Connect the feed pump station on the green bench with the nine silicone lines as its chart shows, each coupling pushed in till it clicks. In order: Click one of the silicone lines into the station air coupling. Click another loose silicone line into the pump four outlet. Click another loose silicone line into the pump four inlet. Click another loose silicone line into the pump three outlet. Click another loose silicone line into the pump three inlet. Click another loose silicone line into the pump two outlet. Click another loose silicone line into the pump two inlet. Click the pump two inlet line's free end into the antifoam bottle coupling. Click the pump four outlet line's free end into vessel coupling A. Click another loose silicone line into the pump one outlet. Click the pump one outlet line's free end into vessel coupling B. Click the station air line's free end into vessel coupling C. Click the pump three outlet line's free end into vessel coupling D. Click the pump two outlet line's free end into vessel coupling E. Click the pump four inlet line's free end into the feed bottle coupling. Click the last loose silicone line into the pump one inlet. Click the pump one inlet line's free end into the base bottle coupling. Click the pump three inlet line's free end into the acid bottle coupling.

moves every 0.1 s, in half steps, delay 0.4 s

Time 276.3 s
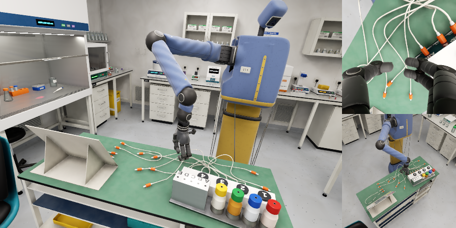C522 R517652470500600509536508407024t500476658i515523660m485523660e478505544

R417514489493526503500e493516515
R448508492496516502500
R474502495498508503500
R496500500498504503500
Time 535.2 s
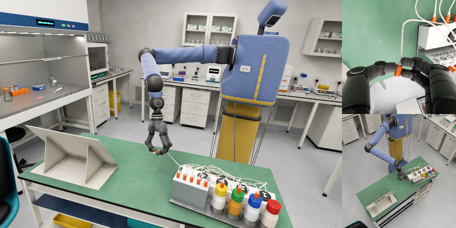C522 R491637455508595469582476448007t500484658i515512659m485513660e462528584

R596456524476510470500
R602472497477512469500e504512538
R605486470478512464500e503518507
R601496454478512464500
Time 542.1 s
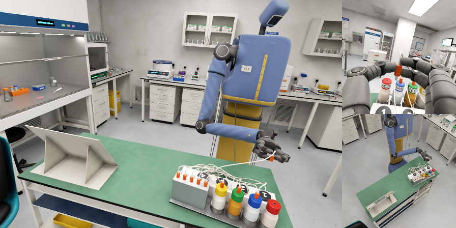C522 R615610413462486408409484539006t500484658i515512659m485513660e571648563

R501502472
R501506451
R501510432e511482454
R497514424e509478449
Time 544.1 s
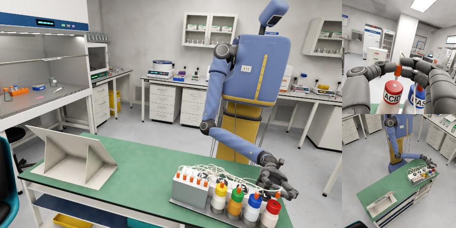C522 R609629381462487408409484539006t500484658i515512659m485513660e576641546

hold
hold
hold
hold
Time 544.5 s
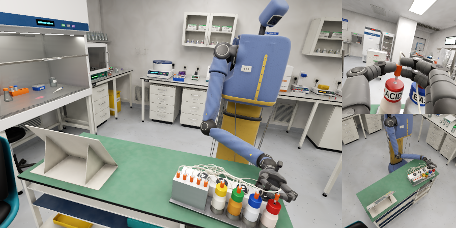C522 R609631381462483409409486540006t500484658i515512659m485513660e577642547

R503504499498500499500
R501510498497500501500
R503512499
R503512499
R503510502
R503508502
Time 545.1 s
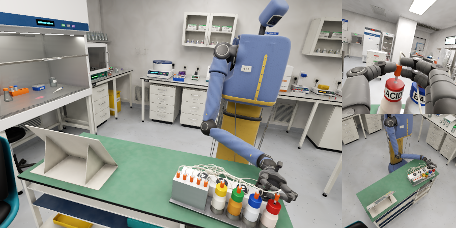C522 R609631381462483409409487540006t500484658i515512659m485513660e578642547

R502506501
hold
hold
hold
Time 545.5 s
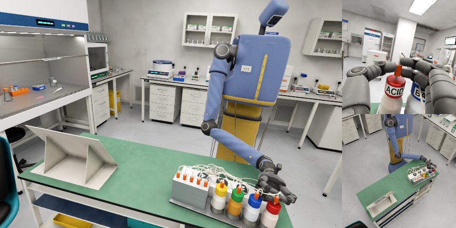C522 R609634381462482409409486540006t500484658i515511659m485513660e579642547

R502506501501500503500
R504510500
R504514500501500503500e499496494
R502516501
R502520501
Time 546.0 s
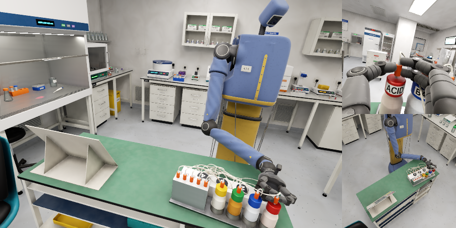C522 R609634381462482409409486540006t500484658i515511659m485513660e579642547

R502520501
hold
hold
R502510501
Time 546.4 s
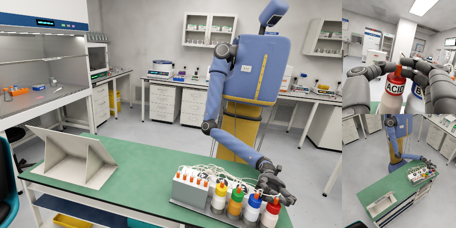C522 R609636381463482409410485540006t500484658i515511659m485514660e579642546

R502506501
hold
hold
R501500503
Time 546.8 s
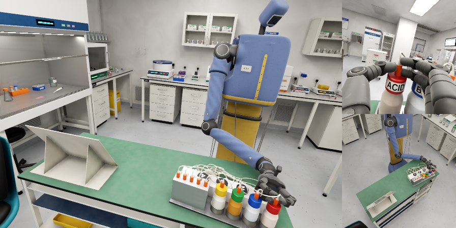C522 R609636380463482409410484540006t500484658i515511659m485514660e579642546

R501494503
hold
hold
Rt500513492i500490494m500487493
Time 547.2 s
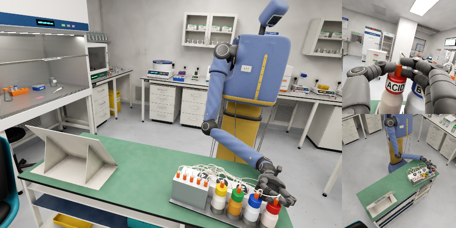C522 R609636380463482409410484540006t500484658i515511659m485514660e579642546

R502496501t500505497i500498498m500496497
Rt500496500i500508500m500506499
Rt500492501i500511501m500509500
R503498509t500492501i500512501m500509500
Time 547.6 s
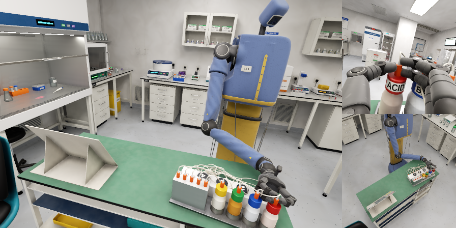C522 R609636381463482409410484540006t500484658i515511659m485513660e579642547

R507500519t500494501i500507501m500508501
R514498530t500498500i500502500m500506500
R519494536m500504500e496508517
R523494546m500500499e496508521
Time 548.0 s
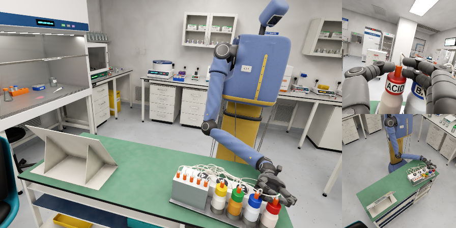C522 R609636381463482409410484540017t500479658i515519659m485519660e579642547

R521494549m500498500e498512525
R520496546m500497500e501512524
R518494538e502510518
R512494522
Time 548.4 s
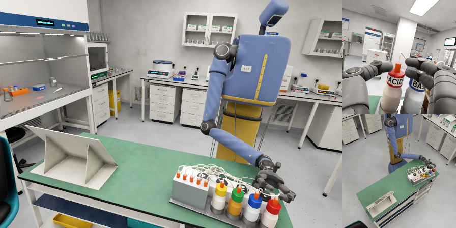C522 R612635387463482409410484540026t500475658i515523660m485525660e578644550

hold
R503498499
hold
R505496503t500496500i500505500m500505500
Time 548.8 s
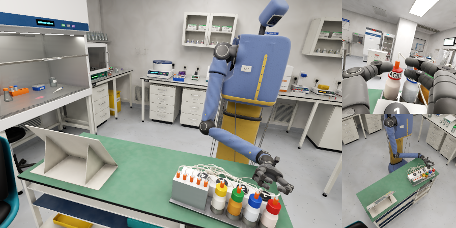C522 R615635396463482409410485540025t500475658i515523660m485523660e577646556

R510490511t500488501i500513502m500513502
R515484521t500485508i500521515m500521515
R522470540506500499500t500482516i500514514m500514514
R526454555509502497500e499508523
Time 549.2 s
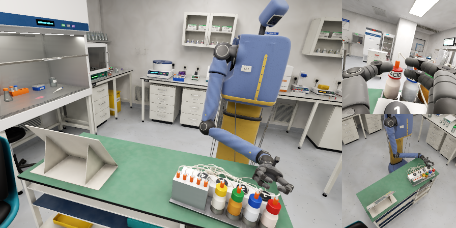C522 R615635396463482409410485540025t500475658i515523660m485523660e578647557

R521438564514502493500i500504505m500504505e498508525
R506434564520500491500t500496503e498510525
R485436564523500491500t500498501e512518544
R464442563524502489500t500501499e528522556
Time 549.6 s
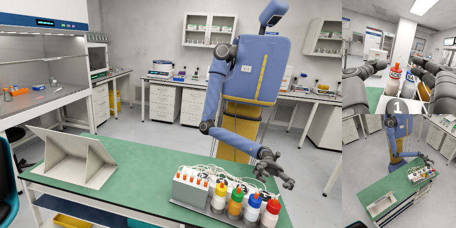C522 R619630403463485408409484539062t500457670i515542673m485542673e578648560

R448452562524502489500t500501499e522518550
R439462558523502491500e533520555
R432470554523502491500e532518547
R429472554523502491500e544514538
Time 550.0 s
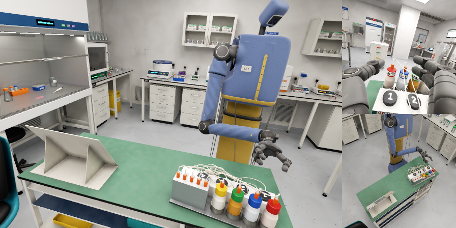C522 R618618416462502407408485537071t500451676i515545677m485545677e578651567

R427474553523502491500e568514532
R429476551523502491500e610512529
R433480547523504491500e623506508
R443484544520504491500
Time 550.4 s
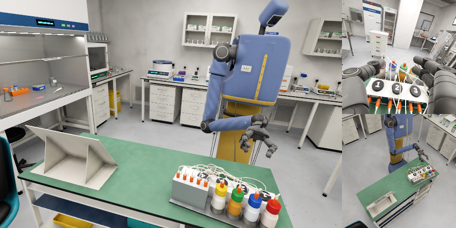C522 R604610429463521409407486534070t500453675i515546677m485545677e584655579

R462488530513504494500e542492468
R476492515508502498500e510492466
R488496507e505494474
R501498503503502499500e509496487
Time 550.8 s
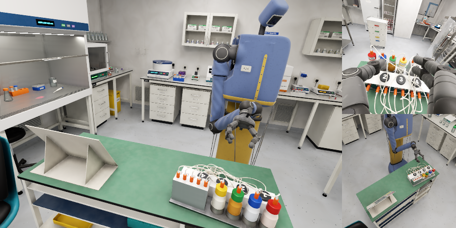C522 R590606438465536414406487532070t500453675i515546677m485545677e603657584

hold
hold
hold
hold
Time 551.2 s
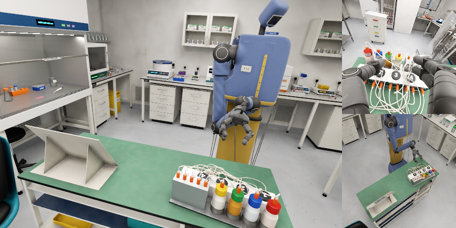C522 R584605443466543416406487531070t500453675i515546677m485545677e607656580

hold
R492496505t500492502i500508501m500509501
R482492512t500485502i500515501m500515501
R464488522i500514501m500514501e500504512
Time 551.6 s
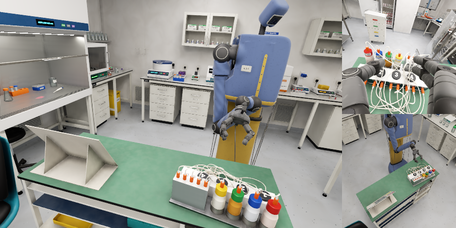C522 R584605443466544417406487532070t500453675i515546677m485545677e608656579

R451486528t500492500e499504516
R442486534e495504518
R438484536e501504520
R439484535e508504517
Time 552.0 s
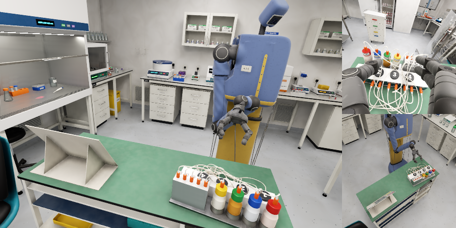C522 R582605444466544417406487532084t500446676i515552678m485552678e607656579

R444484531e497504515
R460488524
R476492515
R490494508
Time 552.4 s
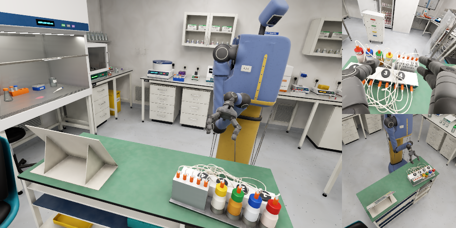C522 R567602451466544417406488532100t500438677i515560678m485560678e608656583

hold
hold
hold
hold
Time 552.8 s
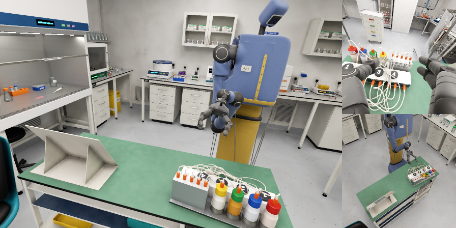C522 R559600455466544417406487532100t500438677i515560678m485560678e607657585

hold
hold
hold
hold
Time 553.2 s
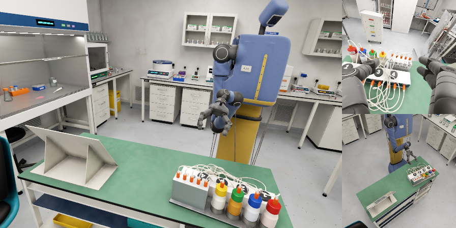C522 R559600455466544417406487532100t500438677i515560678m485560678e606657585

hold
hold
hold
hold
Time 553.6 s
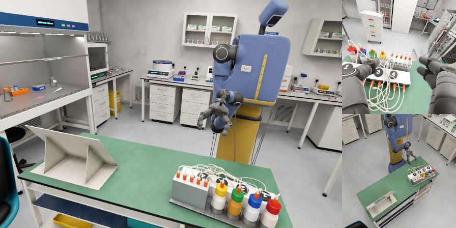C522 R559600455466544417406487532100t500438677i515560678m485560678e606657586

hold
hold
hold
hold
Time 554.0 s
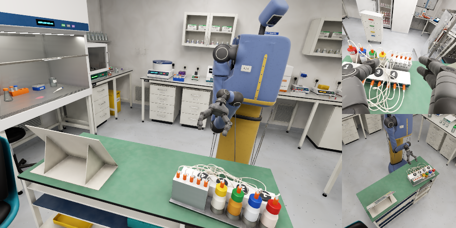C522 R559600455466544417406487532100t500438677i515560678m485560678e606657585

done
